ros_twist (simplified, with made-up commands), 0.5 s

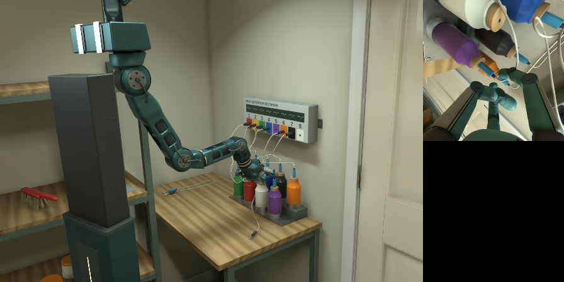R 608 -243 193, 76 -42 -49, 44 -23 87, 30, tips 0 29 106, 17 10 153, -18 10 152. Base. Camera -727 -948 755, 77 59 -25, 60 -80 -5

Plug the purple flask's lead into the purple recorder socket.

twist: {linear: {x: -0.126, y: 0.025, z: -0.006}, angular: {x: 0.03, y: 0.37, z: 0.39}}
gripper: {position: 0.029}
thumb: {thumb_x: 0.000, thumb_y: 0.000, thumb_z: 0.000}
index: {index_x: 0.000, index_y: 0.000, index_z: 0.000}
middle: {middle_x: 0.000, middle_y: 0.000, middle_z: 0.000}
cmd_vel: {linear: {x: 0.000, y: 0.000}, angular: {z: 0.000}}
